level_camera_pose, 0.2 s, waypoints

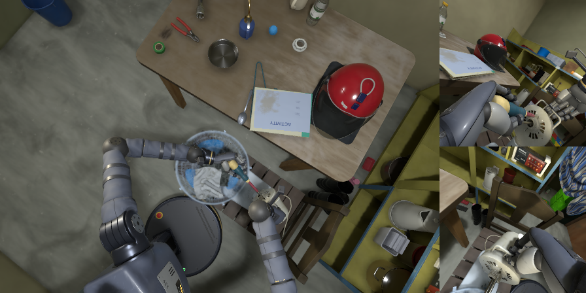R 212 1010 -119, -2 97 25, 76 18 -62, 0, tips 16 44 123, 22 52 126, 5 47 122, -12 44 120, -27 49 109. L 88 1022 15, 64 25 -73, -77 14 -63, 15, tips 21 -29 123, 24 -59 125, 6 -57 123, -10 -44 56, -22 -41 51. Camera 1897, -1 99 13, 100 1 0
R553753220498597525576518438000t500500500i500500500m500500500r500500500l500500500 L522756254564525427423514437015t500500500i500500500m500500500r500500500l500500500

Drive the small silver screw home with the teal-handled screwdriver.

R553754221497597525576518438000t502532481i496472485m500495497r501496498l501497499 L522756252562523425427483434000t500470487i497514494m499513493l501500500
